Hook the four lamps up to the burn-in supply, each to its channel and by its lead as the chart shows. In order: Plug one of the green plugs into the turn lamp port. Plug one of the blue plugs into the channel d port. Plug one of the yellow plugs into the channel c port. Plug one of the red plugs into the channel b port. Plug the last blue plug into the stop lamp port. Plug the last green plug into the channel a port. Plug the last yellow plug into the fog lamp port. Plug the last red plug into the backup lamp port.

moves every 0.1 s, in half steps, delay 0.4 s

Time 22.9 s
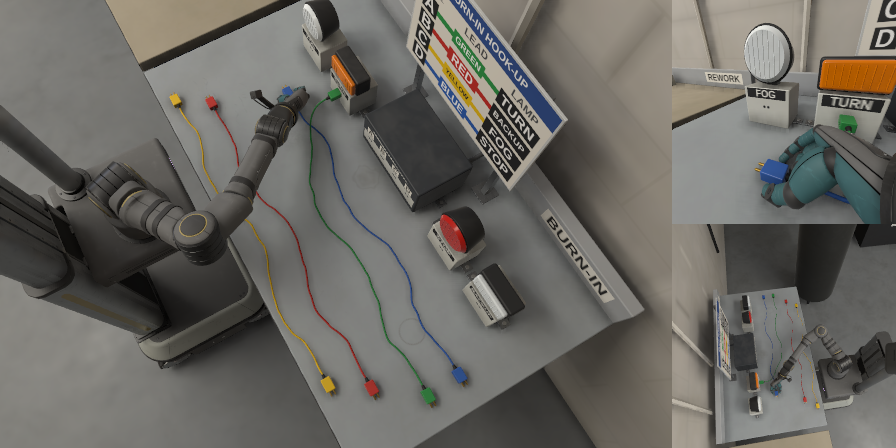C571 R469811445466572561587500548019t513517604i513562605m506536562e433760332

Rt499505500i500496500
R502500500t499504500i500496500
Rt499504500i500496500
Rt499504500i500496500
Rt499500500i500498500
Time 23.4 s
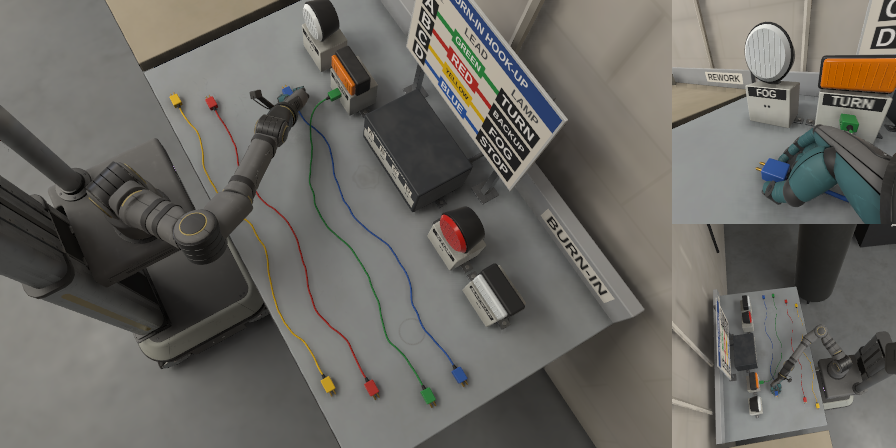C571 R469811445466572561587500548015t514520604i513559605m506536562e433760333

Rt500506498i501495498m500500499
Rt500513496i501488496m500500497
Rt501515495i502487496
Rt500509497i501493498m500500497
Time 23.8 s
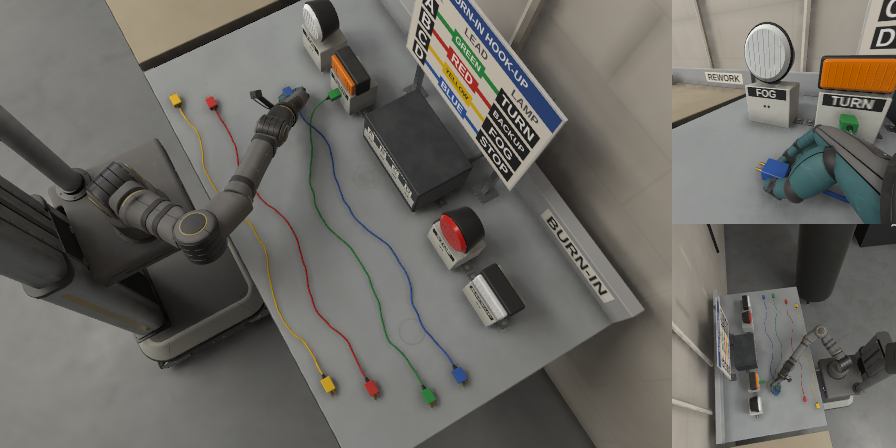C571 R469811445466572561587500548010t514523605i513556605m506536562e433760333

Rt500506499i501494499m500500497
hold
Rm500500497
hold
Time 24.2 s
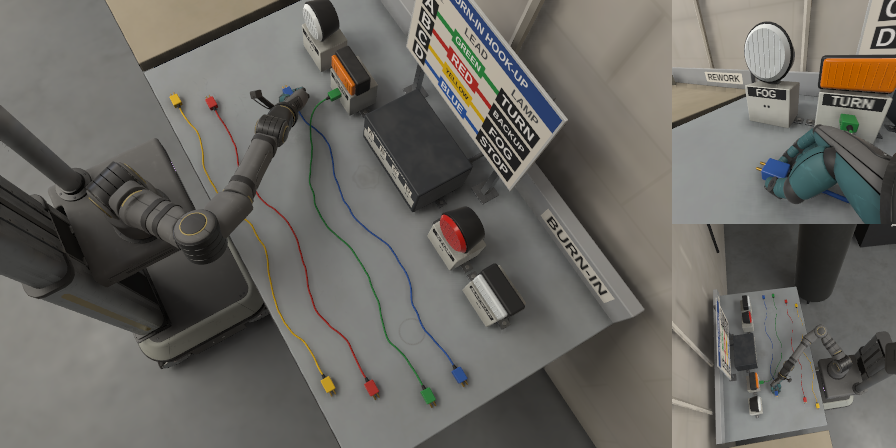C571 R469811445466572561587500548008t514525604i513554605m506536560e433760333

hold
Rt500507498m500500498
hold
R500502502
Rm500501498
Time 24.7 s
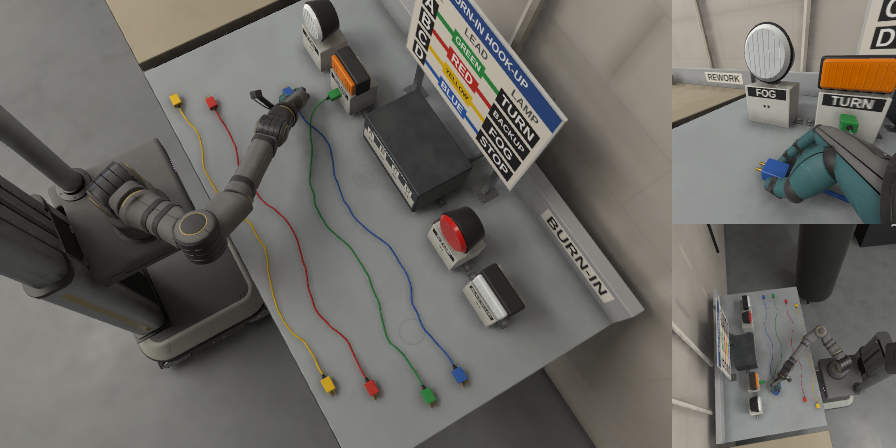C571 R469811445466572561587500548009t514524604i513555605m506537556e433760333

hold
Rt500508498i501492498
Rt500510497i501490497
Rt501512496i502488496
Rt500514496i502487496
R500498500t501516495i503485495
R500476500
R503448496500502500500t501517495i502484495
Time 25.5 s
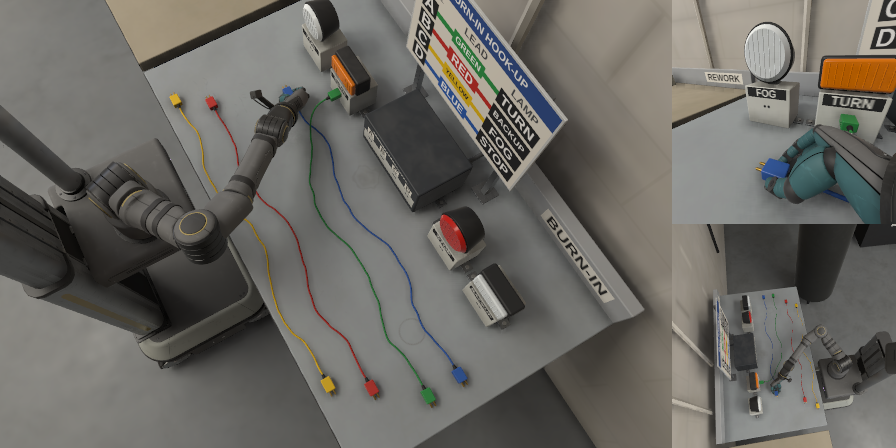C571 R469811445466572561588500548009t514525604i513555605m506537553e433760333

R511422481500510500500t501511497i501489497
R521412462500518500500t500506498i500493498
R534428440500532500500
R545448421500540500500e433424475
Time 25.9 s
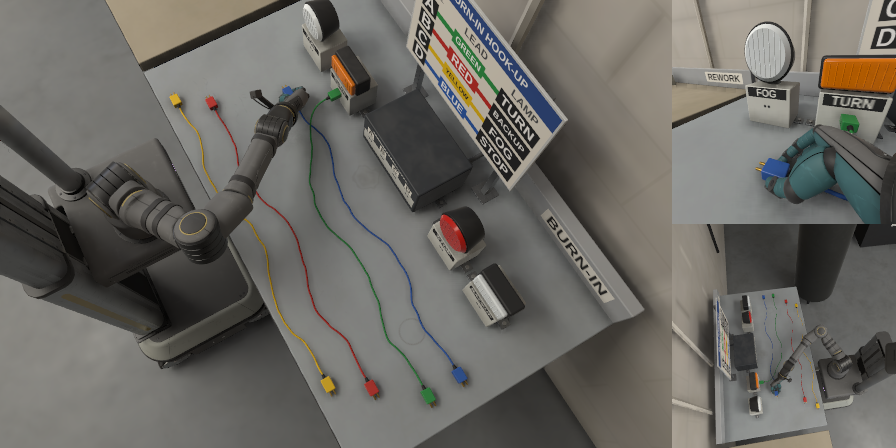C571 R469811445466572561587500548008t513525604i514554605m506538553e433760333

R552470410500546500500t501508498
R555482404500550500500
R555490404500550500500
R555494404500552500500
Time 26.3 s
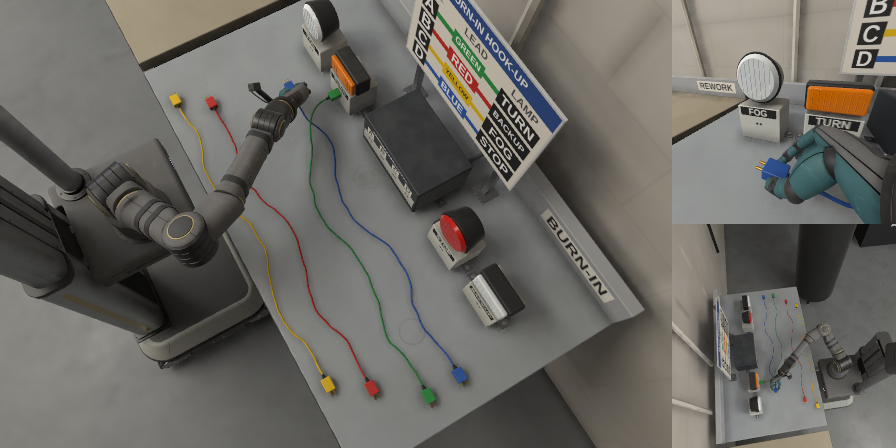C571 R471800442470572563590500543009t513525604i513555605m506537553e428755329

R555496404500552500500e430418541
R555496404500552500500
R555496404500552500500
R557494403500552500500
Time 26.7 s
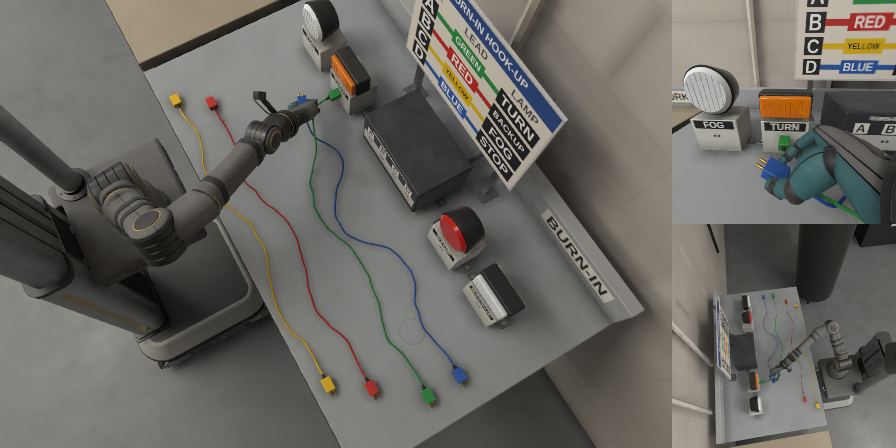C571 R481795427488572569599500517009t513524604i513554605m506537553e416741328

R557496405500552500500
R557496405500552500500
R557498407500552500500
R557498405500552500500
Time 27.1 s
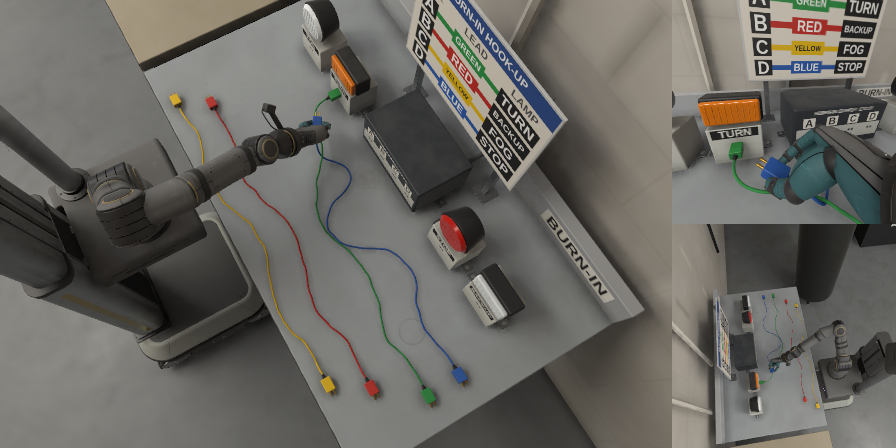C571 R489795412507572569599500490009t513524604i513554605m506537553e407731333

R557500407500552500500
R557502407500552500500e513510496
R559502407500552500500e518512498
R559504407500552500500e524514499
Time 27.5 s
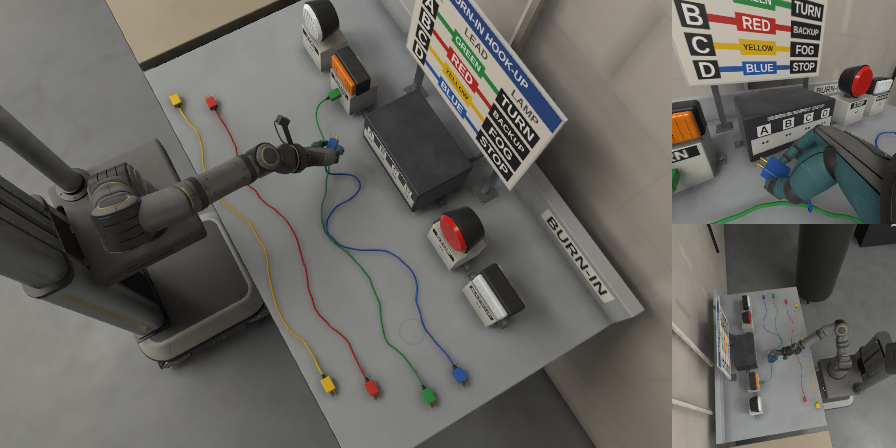C571 R497794399523572566594500467009t514524604i513554605m506537553e405732330

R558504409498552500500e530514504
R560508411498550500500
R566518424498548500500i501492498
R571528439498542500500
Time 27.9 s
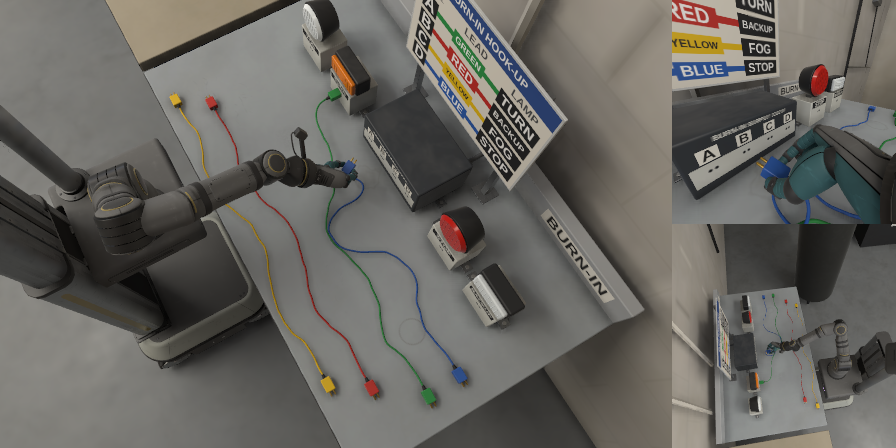C571 R506794385540571557582501442009t514524604i513554605m506537553e406733329

R567538464500532500500t500510497i502490497
R558542487t500512497i502489497
R540532501500510498500t500514496i502487496
R522520505t500515496i502485495
